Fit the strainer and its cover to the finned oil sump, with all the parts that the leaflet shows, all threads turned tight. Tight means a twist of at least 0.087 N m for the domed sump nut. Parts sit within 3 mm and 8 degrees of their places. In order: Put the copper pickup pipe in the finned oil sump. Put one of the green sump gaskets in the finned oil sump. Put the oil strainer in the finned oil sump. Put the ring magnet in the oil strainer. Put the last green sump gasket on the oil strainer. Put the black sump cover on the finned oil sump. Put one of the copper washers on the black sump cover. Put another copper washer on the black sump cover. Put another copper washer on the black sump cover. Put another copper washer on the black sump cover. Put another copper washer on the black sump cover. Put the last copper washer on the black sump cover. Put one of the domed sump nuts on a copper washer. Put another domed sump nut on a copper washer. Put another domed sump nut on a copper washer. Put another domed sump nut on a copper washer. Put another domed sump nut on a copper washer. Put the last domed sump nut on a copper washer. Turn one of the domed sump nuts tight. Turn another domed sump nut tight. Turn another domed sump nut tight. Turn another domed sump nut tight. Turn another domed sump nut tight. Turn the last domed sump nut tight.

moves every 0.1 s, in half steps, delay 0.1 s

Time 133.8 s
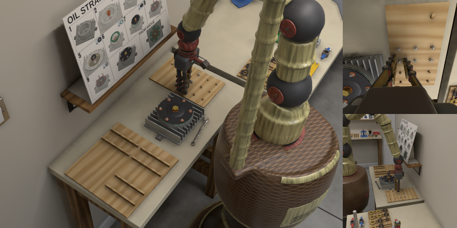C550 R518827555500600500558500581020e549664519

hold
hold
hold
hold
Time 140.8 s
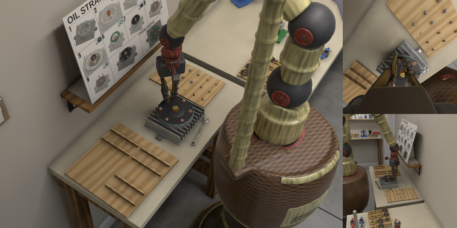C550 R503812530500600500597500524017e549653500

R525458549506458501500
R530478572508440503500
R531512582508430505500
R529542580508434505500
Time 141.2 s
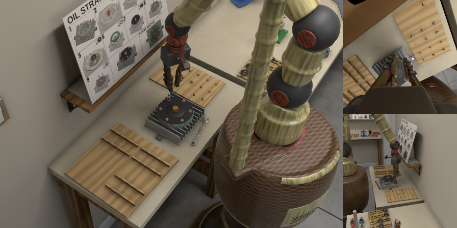C550 R507805539497600504587501550020e556650500

R522556573508444505500
R518552556506462503500
R512540540
R508528523
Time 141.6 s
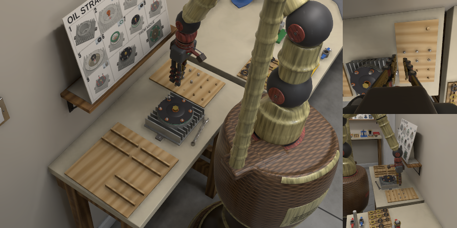C550 R512816555492600505559501580020e554656512

R507520511502500500500
R503512506
R504508502
hold
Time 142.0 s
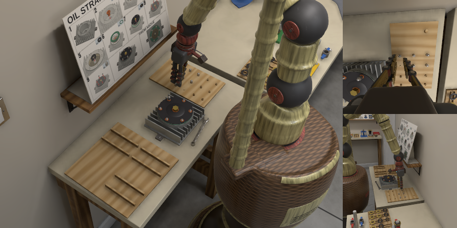C550 R513821559492600505558500581020e552660516

R502500500
hold
R502498498
hold
hold
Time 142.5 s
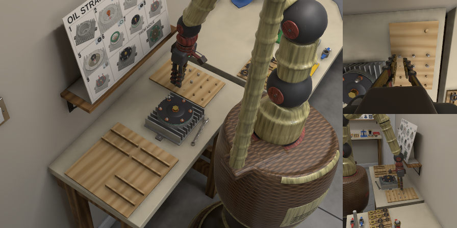C550 R513822559492600506558500581020e551661517

R502498500
R498504504
R493510507
R491514507
R493514505
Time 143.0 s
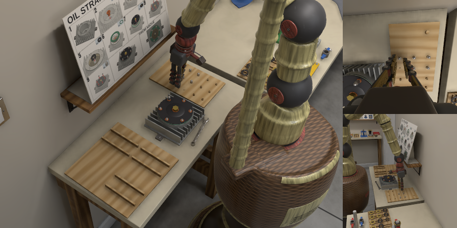C550 R511824560492600506558500581020e550662518

R500512502
R502508498
R502502498
hold
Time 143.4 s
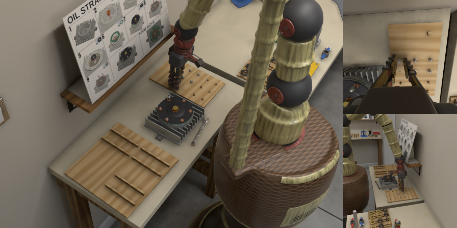C550 R511827560492600506558500581020e548664520

R502498500500500500480
hold
hold
hold
hold
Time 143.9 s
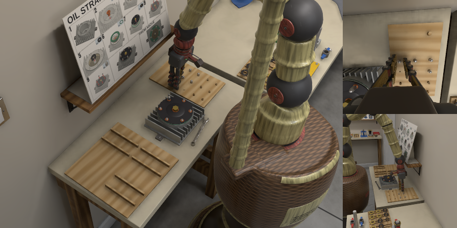C550 R510827560492600506558500581019e548665520

hold
hold
hold
hold
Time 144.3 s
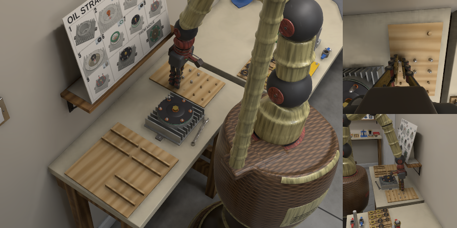C550 R511827560492600506558500581009e548665520

hold
hold
hold
R504480496
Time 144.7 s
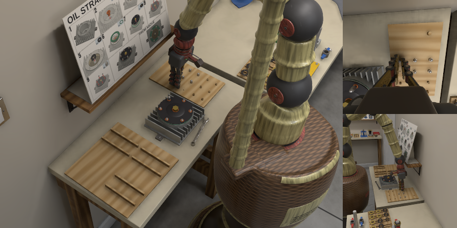C550 R511827560492600506558500581007e548665520

R509462491
R521446474
R533438453
R534436433
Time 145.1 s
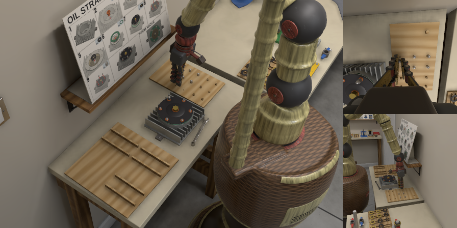C550 R512822559492600506558500581006e552659515

R523442422498498500500
R497452417498490498500
R473458417496480496500
R450466422495460493500
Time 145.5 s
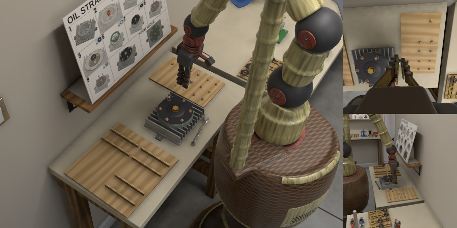C550 R516808542492599506556499583006e561649500

R435476430495440493500
R429490436495430491500
R432502440495432491500
R451516452496448496500
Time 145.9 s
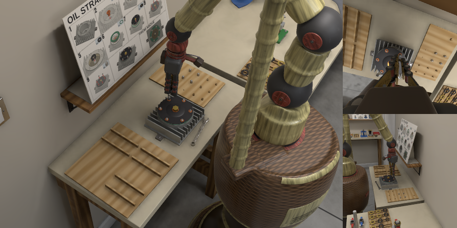C550 R503803527497600502520499598006e556648494

R471524467498464498500
R490522481498478500500
R497516490498490500500
R502510496
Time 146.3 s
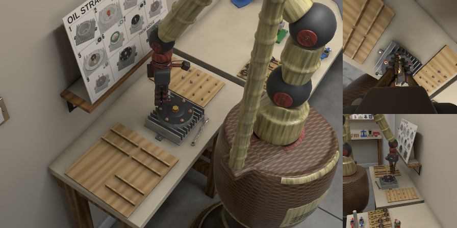C550 R495808519500600500490500599006e548651494

R502506498
R502502498
R502500498
hold
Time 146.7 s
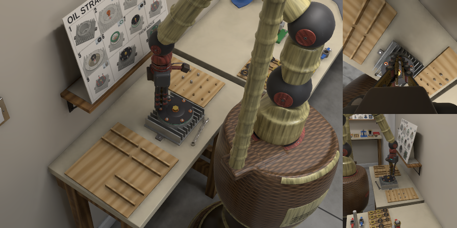C550 R495810519500600500489501599006e546652494

R502498500
hold
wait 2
R502500498
R502504500
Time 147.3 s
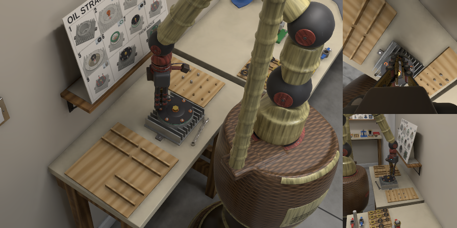C550 R495811519500600500489500599006e546652495

R502506500
R502502500
R502500500
R500500498
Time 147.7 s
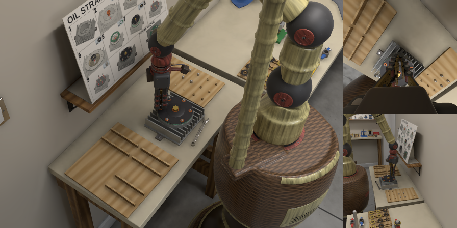C550 R495812519500600500489501599006e545653495

R502500496
R502500498
hold
R504500498
R502500498
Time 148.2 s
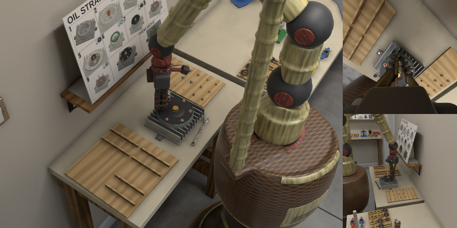C550 R495813519500600500489500599006e545654495

hold
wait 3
R502500498500548502500
R502500500500598500500
R502500498500618500500
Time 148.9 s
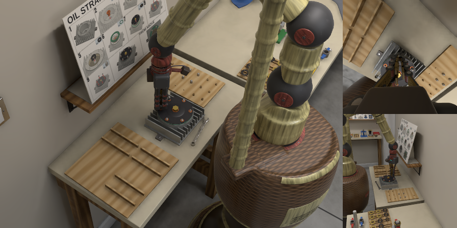C550 R495813519500600500503500600006e545654495

R502500498500620500500
R502500498500620502500
R502500498500612502500
R502500498500570500500
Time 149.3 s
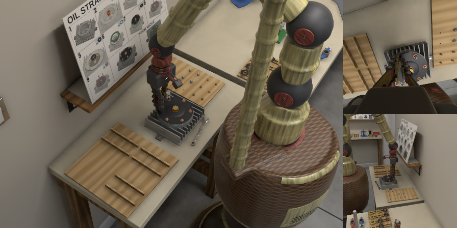C550 R496813519500600500579500561006e545653495

R502500500500526500500
hold
hold
R502496500
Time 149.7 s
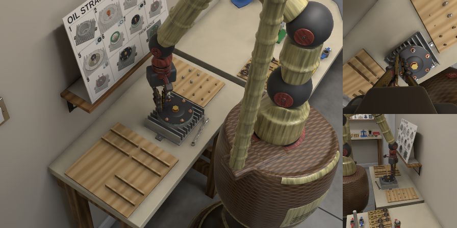C550 R496813519500600500594500534006e545653495

hold
hold
hold
R502496500500500500511
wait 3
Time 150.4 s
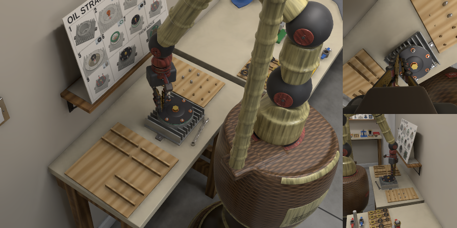C550 R496813519501600500594500534006e545653495

hold
hold
hold
R504486498
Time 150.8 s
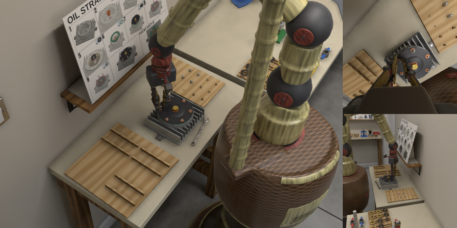C550 R495813519501600500594500534017e545653495

R506470503502498502503
R519460524502492502500
R537460548500482500500
R549474570498476500500
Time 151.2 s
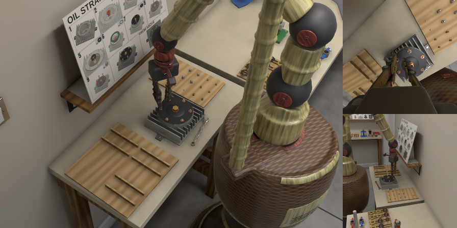C550 R498807523499600500593500538020e549650494

R553492580500472498500
R557508585502470498500
R555516583502470498500
R557520581502468498500
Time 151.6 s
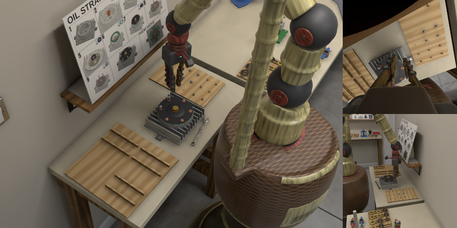C550 R509806540499600499582501557020e555649501

R555522581502468498500
R554528578502470498500
R552536574502472498500
R540538559502478500500
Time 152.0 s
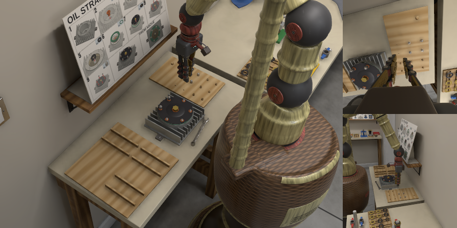C550 R521812557500600499567501574020e556653512

R526536537502484500500
R516530518504490498500
R507522507
R504514502502498500500
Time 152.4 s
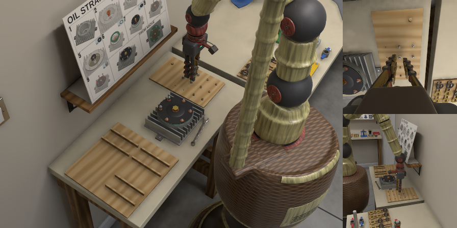C550 R526820565500600500559500581020e556659521

R504508500
R504504500
R502502498
R502500498
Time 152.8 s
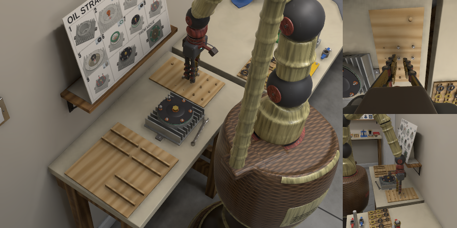C550 R526822565500600500559500581020e555660523

hold
hold
R502502498
R502510498
R502516498
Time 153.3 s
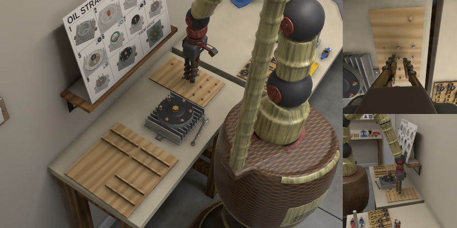C550 R526822565500600500559500581020e555661523

R502516500
R502512500
R502506498
R502502498
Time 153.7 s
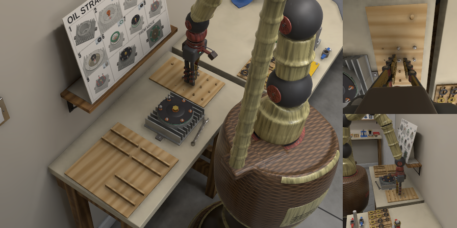C550 R526826565500600500559500581020e553663525

hold
hold
R502498500500500500480
hold
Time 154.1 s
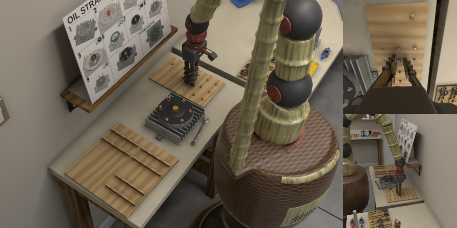C550 R526827565500600500559500581020e553664525

hold
R502496498
hold
hold
